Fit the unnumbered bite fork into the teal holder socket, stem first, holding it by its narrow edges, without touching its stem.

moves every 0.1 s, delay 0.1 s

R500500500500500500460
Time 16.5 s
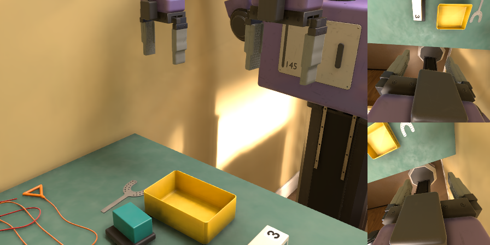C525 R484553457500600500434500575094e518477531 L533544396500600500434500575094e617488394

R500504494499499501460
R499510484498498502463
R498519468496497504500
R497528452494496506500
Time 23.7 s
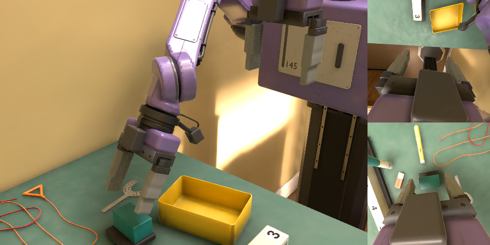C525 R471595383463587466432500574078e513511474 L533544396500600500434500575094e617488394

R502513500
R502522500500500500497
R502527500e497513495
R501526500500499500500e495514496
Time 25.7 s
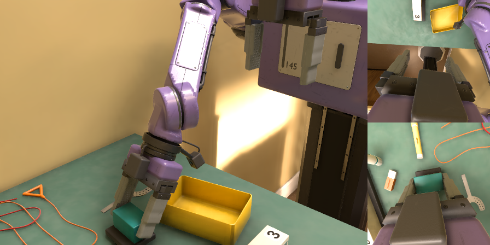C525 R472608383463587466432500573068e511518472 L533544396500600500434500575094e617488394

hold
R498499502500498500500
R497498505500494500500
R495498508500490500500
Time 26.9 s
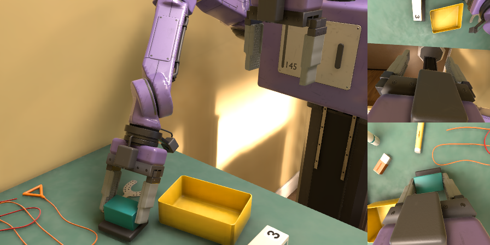C525 R468608390477587456411500546068e498515483 L533544396500600500434500575094e617488394

R498500504500495500500
R499500503
hold
hold
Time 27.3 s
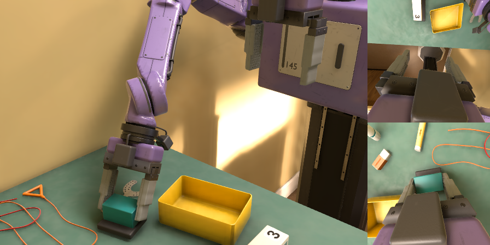C525 R467608391480587455409500541068e495516485 L534544396500600500434500575094e617488394

hold
R499500502500500500511
hold
hold
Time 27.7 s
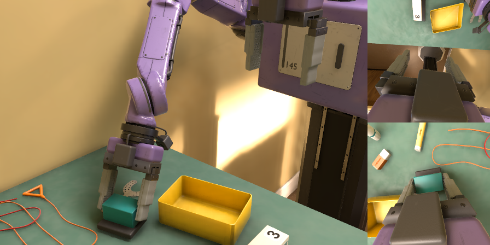C525 R467608391479587455409500541079e495516485 L534544396500600500434500575094e617488394

hold
R501495500
R501487500
R501475505501502499500
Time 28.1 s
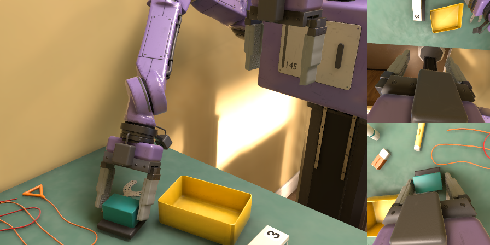C525 R467607391480587455409500541079e495516486 L533544396500600500434500575094e617488394

R502462515503504498500e501475518
R503462531505508497500e502467525
R506476550507511496500
R507493562509512495489
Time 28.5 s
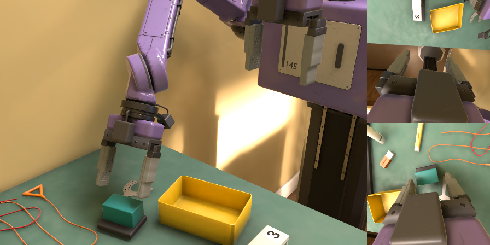C525 R467597397479588458411500546079e495509490 L533544396500600500434500575094e617488394

R508505564509513494500
R506509555508511495500
R505511540507508496500
R503511525505505498500
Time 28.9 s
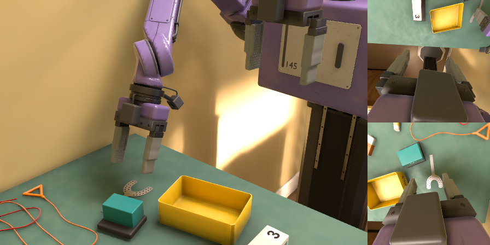C525 R469597413479592467417501556068e497499499 L533544396500600500434500575094e617488394

R503510514
R501507507
R501505504
hold
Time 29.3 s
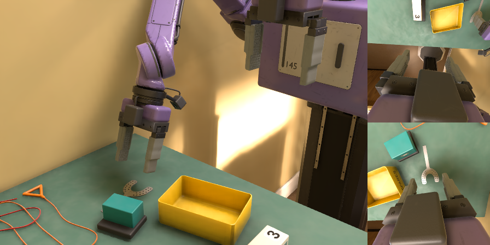C525 R470600420479594472419500559068e498497500 L533544396500600500434500575094e617488394

hold
hold
hold
R500506501
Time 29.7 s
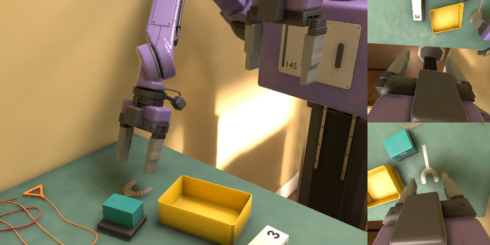C525 R470601420479594472419499559068e498498500 L533544396500600500434500575094e617488394

R500512501
R501522501500500499500
R501527500
R500527501
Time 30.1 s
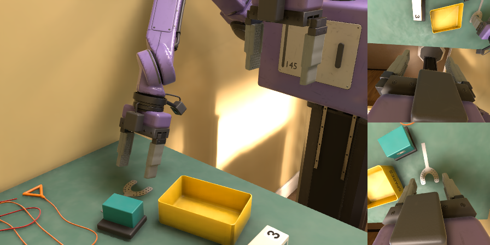C525 R470604421479594472419500559068e498499498 L533544396500600500434500575094e617488394

R500523500e497511491
R500516501
R501511500
R500507500
